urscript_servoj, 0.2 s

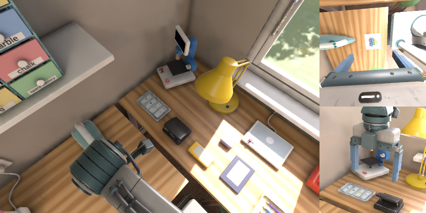R joints -78 4 21 82 -3 95 98, 11 405 340, 2 -2 -100, 2 -100 2, 110. Torso joints 316. Camera 34 299 869, 34 35 -87, 72 -70 0
servoj([-1.3638, 0.0782, 0.3688, 1.4314, -0.0476, 1.6592, 1.7092])
rq_move(0)
set_torso([0.316])

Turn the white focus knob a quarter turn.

servoj([-1.3386, 0.1392, 0.3539, 1.4332, -0.1442, 1.6738, 1.5948])
rq_move(7)
